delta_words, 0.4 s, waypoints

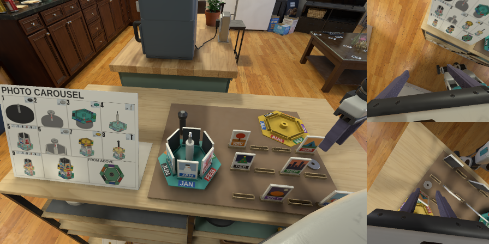R 443 419 345, 0 100 0, -92 0 -40, 53. L -472 174 58, 0 100 0, 90 0 44, 128. Base. Head -26 44. Camera 1350, 0 69 72, 100 0 0

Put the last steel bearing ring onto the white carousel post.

R left 1 down 107 away 1 tipaway 0 L right 0 B500500500
